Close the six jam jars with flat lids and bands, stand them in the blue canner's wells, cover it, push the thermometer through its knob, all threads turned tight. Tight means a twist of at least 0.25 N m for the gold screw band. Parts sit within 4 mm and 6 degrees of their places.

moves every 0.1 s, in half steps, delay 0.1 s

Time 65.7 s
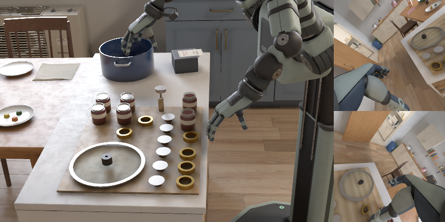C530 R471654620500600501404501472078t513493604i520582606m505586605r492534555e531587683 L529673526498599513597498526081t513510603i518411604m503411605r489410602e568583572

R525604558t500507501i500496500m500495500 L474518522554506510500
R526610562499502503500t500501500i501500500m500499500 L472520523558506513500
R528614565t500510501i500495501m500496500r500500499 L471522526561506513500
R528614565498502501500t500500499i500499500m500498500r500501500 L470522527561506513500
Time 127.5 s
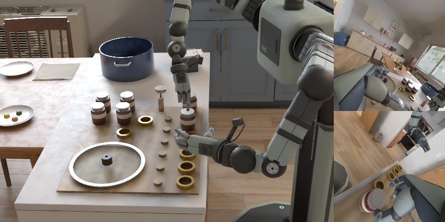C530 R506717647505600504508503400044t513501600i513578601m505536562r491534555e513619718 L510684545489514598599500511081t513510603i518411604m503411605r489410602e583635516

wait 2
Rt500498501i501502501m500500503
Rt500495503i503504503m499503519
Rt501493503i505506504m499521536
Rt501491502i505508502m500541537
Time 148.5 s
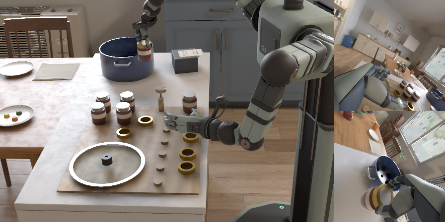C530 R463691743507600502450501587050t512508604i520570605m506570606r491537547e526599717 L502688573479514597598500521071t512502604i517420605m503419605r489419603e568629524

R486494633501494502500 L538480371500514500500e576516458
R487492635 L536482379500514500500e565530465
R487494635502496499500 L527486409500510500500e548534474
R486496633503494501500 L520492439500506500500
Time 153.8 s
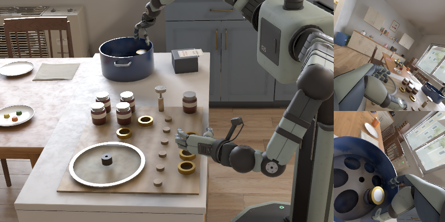C530 R460708780505600506433499575071t513498604i520582605m505581605r492534555e526617735 L509684545489514598599500511071t512502604i517420605m503419605r489419603e583635516

R534494361498464501500
R535502358497464499500
R533508360497464499500
R531510361497464499500
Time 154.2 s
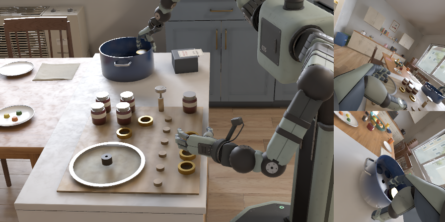C530 R467707751502600507416498555070t513498604i520581606m505581605r492534555e531605731 L509684545489514598599500511071t512502604i517420605m503419605r489419603e583635516

R533512360497464499500
R534512361497464499500e491486475
R534512361497464499500
R534512364497464499500
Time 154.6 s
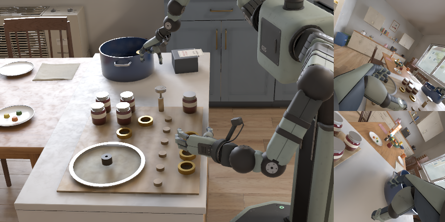C530 R473710722501600506405499531070t513498604i520581606m505581605r492534555e529601725 L509684545489514598599500511071t512502604i517420605m503419605r489419603e583635516

R533512362497464499500
R531512361497464499500
R533512362497464499500
R533514362497464499500
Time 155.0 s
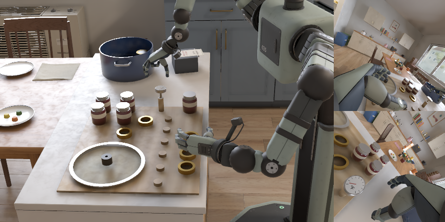C530 R479713693499600505400499505070t513498604i520581606m505581605r492534555e522600711 L509684545489514598599500511071t512502604i517420605m503419605r489419603e583635516

R533518362497464499500
R534522364497464499500
R534524364497464499500
R533524362497464499500
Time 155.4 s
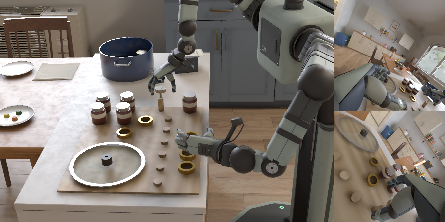C530 R486717664499600504402500479070t513498604i520581606m505581605r492534555e515603691 L509684545489514598599500511071t512502604i517420605m503419605r489419603e583635516

R531522363497464499500e486530409
R532522365497466499500
R533524367497466499500
R531524368497464499500
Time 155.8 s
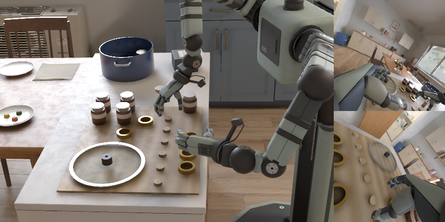C530 R492722634499600502411500455070t513498604i520581606m505581605r492534555e513609671 L509684545489514598599500511071t512502604i517420605m503419605r489419603e583635516

R531522368497464499500
R532522365497464499500
R532522365499464498500
R531524368499464498500e506554444
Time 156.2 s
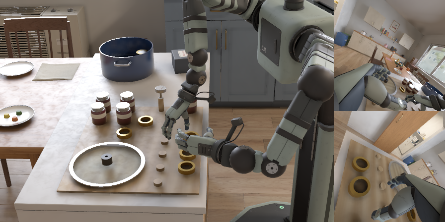C530 R499727605500600501426500433070t513498604i520581606m505581605r492534555e516617655 L509684545489514598599500511071t512502604i517420605m503419605r489419603e583635516

R529526379497468499500e493570464
R525526398497474499500e491572475
R516522433498482501500e492562484
R509516463500490500500e493546493
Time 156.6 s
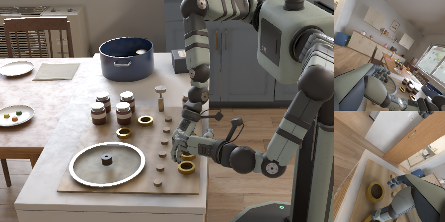C530 R504733583500600500440500420070t513498604i520581606m505581605r492534555e515630649 L509684545489514598599500511071t512502604i517420605m503419605r489419603e583635516

R506510487500496500500e494528499
hold
hold
hold
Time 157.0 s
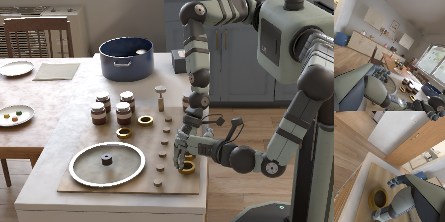C530 R504734581500600500441501419070t513498604i520581606m505581605r492534555e514634649 L509684545489514598599500511071t512502604i517420605m503419605r489419603e583635516

hold
R499498503
R499498506
hold
R500500504
hold
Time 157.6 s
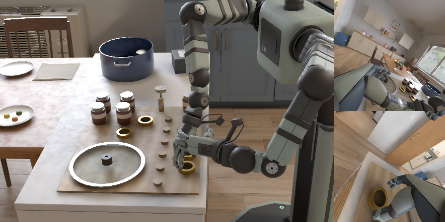C530 R504734582500600500441500419070t513498604i520581606m505581605r492534555e514633649 L509684545489514598599500511071t512502604i517420605m503419605r489419603e583635516

hold
R502514503t500502500m500499500
R502528503t500505500i500497500m500495500
R501530502t500506500i500496500
